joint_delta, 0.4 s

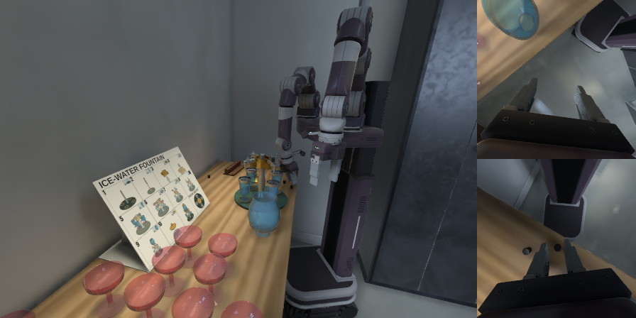R joints -46 43 54 83 29 20 1, 193 3 49, -33 -10 -94, -28 96 -1, 31. L joints 50 17 29 112 0 21 60, 269 436 242, 1 1 -100, -94 -34 -1, 73. Torso joints 844. Base. Camera 622 1030 507, -12 -95 -30, -99 12 1

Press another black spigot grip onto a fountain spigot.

R500512498491499500501509 B500500500
